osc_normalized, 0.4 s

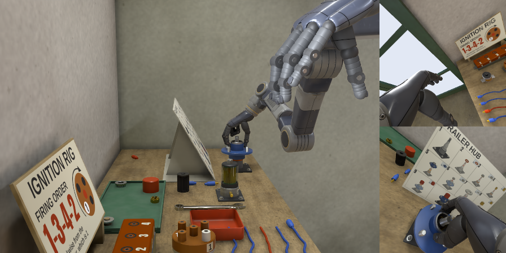R 186 -652 102, 0 0 -100, 96 -28 0, 46, tips 15 15 125, 24 76 126, 7 76 126, -10 43 56, -22 42 51. L 427 408 412, 0 0 -100, -100 0 0, 96, tips 15 12 123, 21 -106 124, 4 -106 125, -13 -107 122, -28 -104 102. Base. Camera 702 902 461, -20 -96 -17, -98 21 0

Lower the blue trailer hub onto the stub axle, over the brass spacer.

[0.002, 0.002, -0.064, 0.000, 0.000, 0.000, 0.36, 0.000, 0.000, 0.000, 0.000, 0.000, 0.000, 0.000, 0.000, 0.000, 0.000, 0.000, 0.000, 0.000, 0.000, 0.000, 0.000, 0.004, -0.001, 0.000, 0.000, 0.000, -1.00, 0.000, 0.000, 0.000, 0.000, 0.000, 0.000, 0.000, 0.000, 0.000, 0.000, 0.000, 0.000, 0.000, 0.000, 0.000, 0.000, 0.000, 0.000]
